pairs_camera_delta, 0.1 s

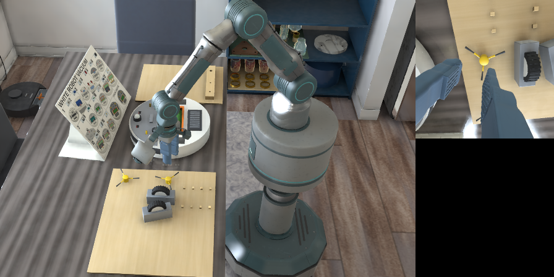R -144 76 1723, -3 75 66, -42 59 -69, 33. Base. Camera 2103, 2 -74 -67

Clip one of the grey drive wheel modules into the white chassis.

position x=-14 y=+43 z=-44 rotation rx=+0.2 ry=-9.5 rz=-9.1 | base forward=+0 left=+0 turn_left=+0.0
